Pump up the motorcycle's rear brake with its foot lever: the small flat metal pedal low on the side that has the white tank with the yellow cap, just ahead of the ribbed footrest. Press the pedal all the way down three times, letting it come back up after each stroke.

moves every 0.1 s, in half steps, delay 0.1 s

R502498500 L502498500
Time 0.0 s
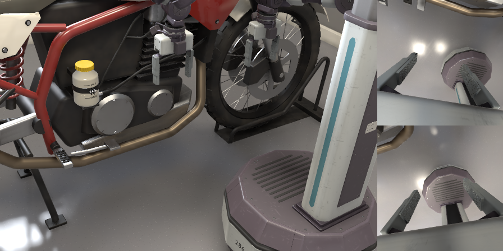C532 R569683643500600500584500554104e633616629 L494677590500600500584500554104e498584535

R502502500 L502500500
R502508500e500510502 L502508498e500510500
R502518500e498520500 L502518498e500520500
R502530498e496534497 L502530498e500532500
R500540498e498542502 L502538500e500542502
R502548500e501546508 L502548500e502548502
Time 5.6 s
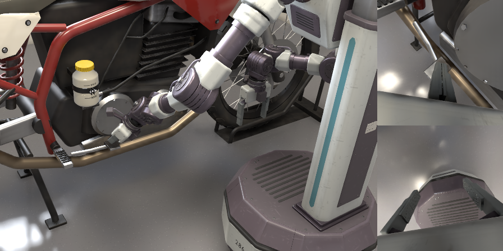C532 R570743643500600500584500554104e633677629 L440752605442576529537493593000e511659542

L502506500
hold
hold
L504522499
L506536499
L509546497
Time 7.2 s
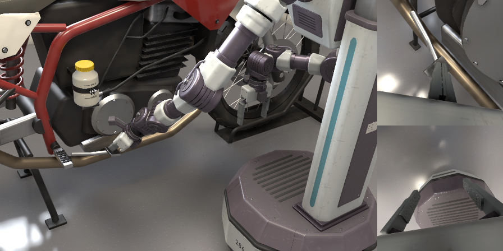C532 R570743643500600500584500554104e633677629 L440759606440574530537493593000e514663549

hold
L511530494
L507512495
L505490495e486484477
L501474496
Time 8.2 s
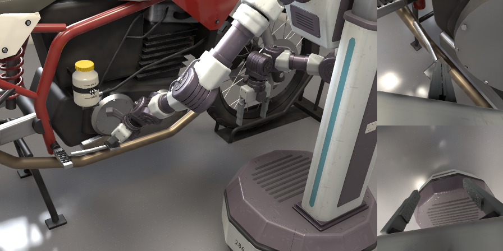C532 R569743643500600500584500554104e632677629 L440752605442577529537493593000e511659542

L506538499
L509548497
L509546496
L509546494
L511546494
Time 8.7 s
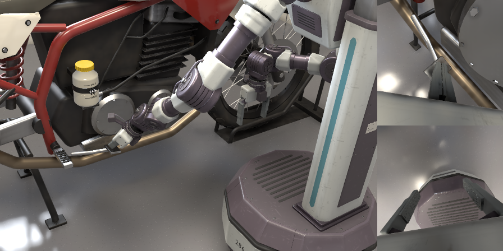C532 R570743643500600500584500554104e632676629 L440756606441575530537492593000e513662547

L511546494
L511546494
L511544494
L511544494
L512544492
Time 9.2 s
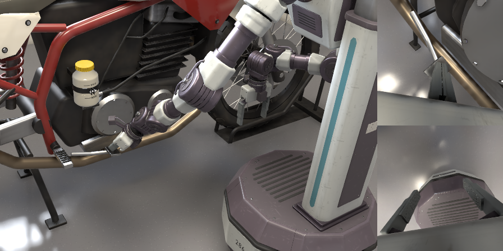C532 R570743643500600500584500554104e632676629 L440759606440574530537493593000e514663549

L514546492
hold
hold
L511528494
L509510496
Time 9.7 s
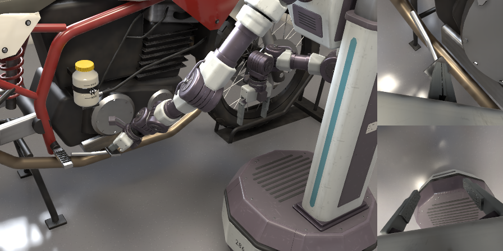C532 R570743643500600500584500554104e632677629 L440758606440574530537493593000e514663549

L505490495
L503476496
L500470498e483480472
L500472498
L502494500
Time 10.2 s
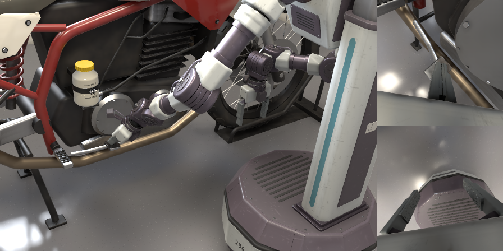C532 R569743643501600500584500554104e632677629 L440751605443577529537493593000e510659541

L500510500
L506532499
L507538497
L509548497
L509548496
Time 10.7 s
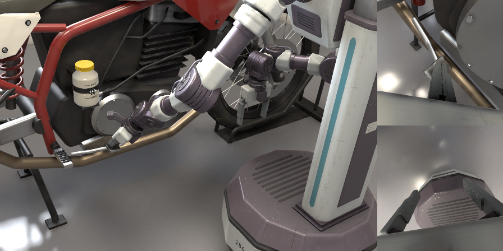C532 R570743643500600500584500554104e632677629 L440755606441575530537493593000e512661545

L509546494
L511546494
L511546494
L511544494
L512544492
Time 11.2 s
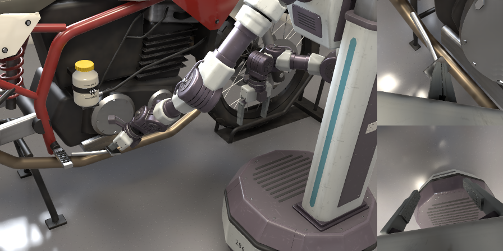C532 R570743643500600500584500554104e632677629 L440758606440574530537493593000e513663548

L512544492
L512546492
L514546492
hold
hold
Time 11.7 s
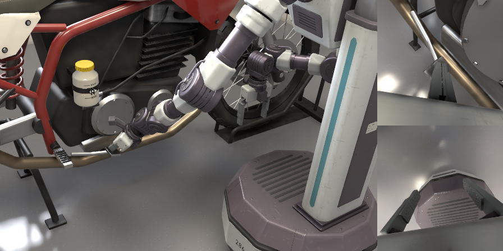C532 R570743643500600500584500554104e632677629 L440759606440574530537493593000e514663549

L511528494
L507510493
L505490495
L503476496
L505464495e484476465
L514454492498502498540
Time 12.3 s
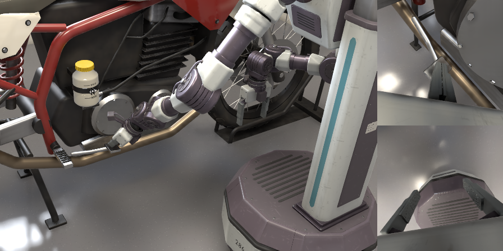C532 R570743643500600500584500554104e632677629 L440752606442576529537493593000e511659542

L539444485500502500540
L557430476502500502540
L583438468500500500540
L592446464500500500540
L599458461500502500540
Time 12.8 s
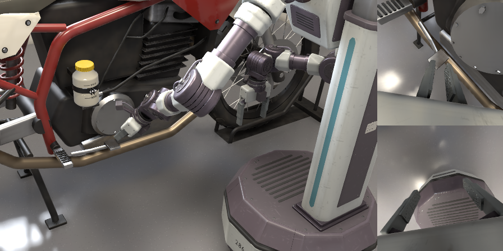C532 R570743643500600500584500554104e632677629 L453739600442577529537493593031e513651524

L595466460500500500540e521472441
L583474466500500500540e520478455
L568480474500500502540e520486467
L548486480502500502540
R502500500 L531492487500500500532
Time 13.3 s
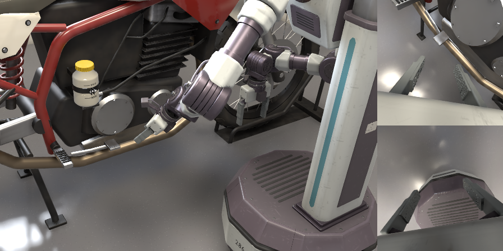C532 R569743643500600500584500554104e632677629 L472732592442576529538493592076e518647513

L515496495500500500500
hold
hold
hold
hold
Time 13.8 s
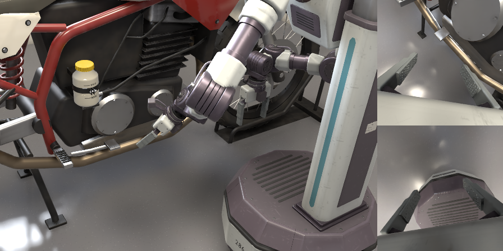C532 R570743643500600500584500554104e632677629 L475732591442576529538493592104e519646512

hold
L502498500
hold
hold
hold
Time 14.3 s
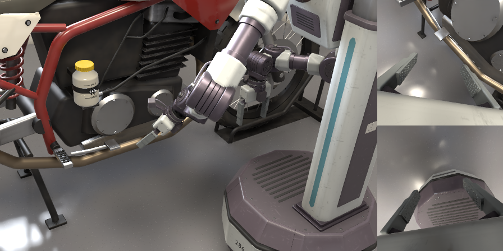C532 R570743643500600500584500554104e632677629 L475732591442576529538493592104e519646512

hold
hold
hold
hold
hold
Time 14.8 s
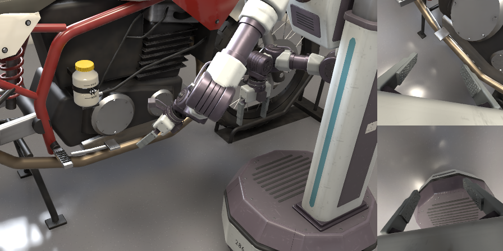C532 R570743643500600500584500554104e632677629 L475732591442576529538493592104e519646512

done
